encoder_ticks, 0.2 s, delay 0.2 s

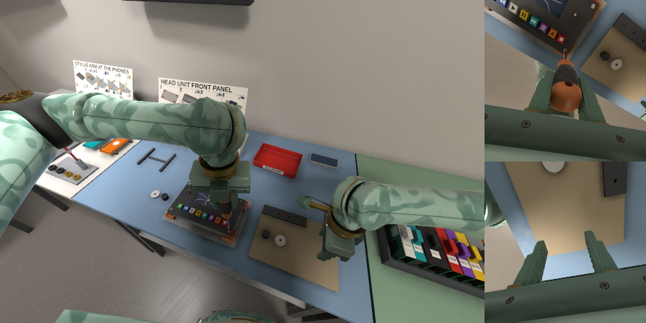R joints 80 51 -97 135 101 -101 41, 316 -184 96, -1 -1 -100, 97 -25 -1, 52. L joints 96 27 -88 123 127 -112 -43, 348 69 210, 0 0 -100, 7 -100 0, 31. Torso joints 352. Base. Camera 140 8 569, 69 7 -72, 10 -100 0
2960,2627,945,3580,3193,898,2519,52,3136,2357,1046,3452,3492,776,1557,31,352,0,0,2048

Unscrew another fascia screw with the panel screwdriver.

2958,2628,945,3578,3192,900,2515,52,3227,2354,946,3453,3461,912,2117,0,352,0,0,2048
